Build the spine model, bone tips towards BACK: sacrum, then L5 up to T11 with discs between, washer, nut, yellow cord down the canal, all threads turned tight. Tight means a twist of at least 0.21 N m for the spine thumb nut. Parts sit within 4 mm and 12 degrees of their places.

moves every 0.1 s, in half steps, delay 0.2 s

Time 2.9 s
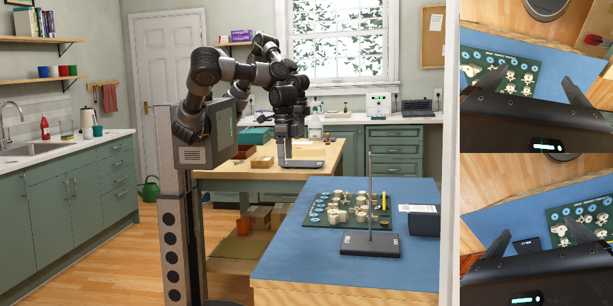C510 R538584659500600500530500595110e476501657 L563578758500600500530500595110e535483817

hold
R500496500 L500496500
R500488500e500488500 L500488500e500488500
R500476500e500474500 L500474500e500474500
R499462502e501462498 L499462502e500460500
R499452502e500454500 L499452502e499454502
R499440502e498448503 L499442502e496450502
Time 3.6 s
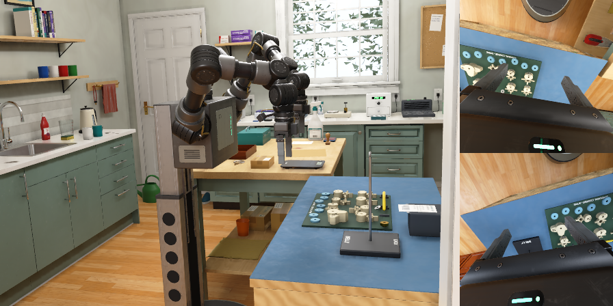C510 R538581659500600500530500595110e476497657 L563575758500600500530500595110e535479817

R500444500e498448503 L500444500e496452502
R500450500e499452502 L500450500e499454502
R500456500e500454500 L500456500e500456500
R500454500e500454500 L500454500e500454500
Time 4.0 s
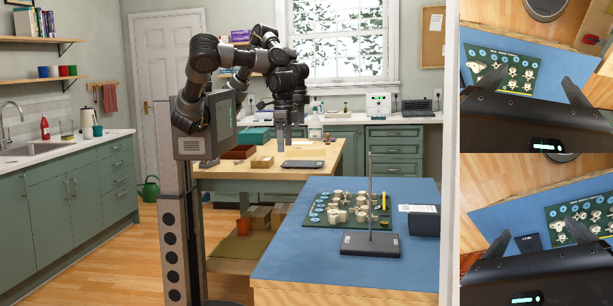C510 R538570660500600500530500595110e476487657 L563564758500600500530500595110e534470817

R500456500e501454498 L500456500e501454498
R500452500e500452500 L500452500e500452500
R499454502e501454498 L499454502e501454498
R500452500e500454500 L500454500e500454500
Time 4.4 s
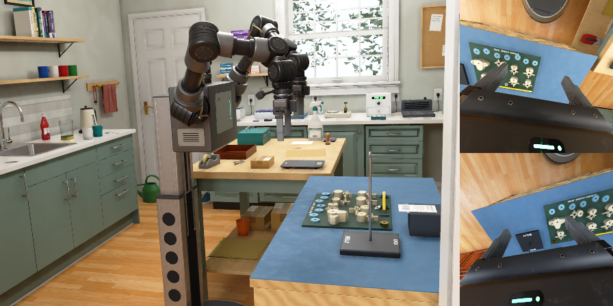C510 R538562659500600500530500595110e476481657 L563557758500600500530500595110e534463817

R500456500e500456500 L500456500e500456500
R500456500e500456500 L500456500e500456500
R500456500e500456500 L500456500e500454500
R499452502e500454500 L499454502e500454500
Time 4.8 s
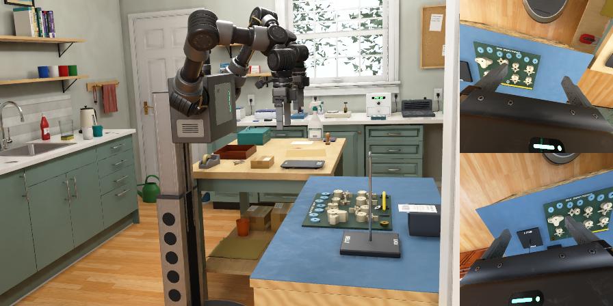C510 R538552659500600500530500595110e476469657 L563547758500600500530500595110e534452817

R499454502e500454500 L499454502e500454500
R501456503e500456500 L499456502e502456501
R500462500e502458497 L502462501e504458498
R500472500e503466495 L502474501e507464497
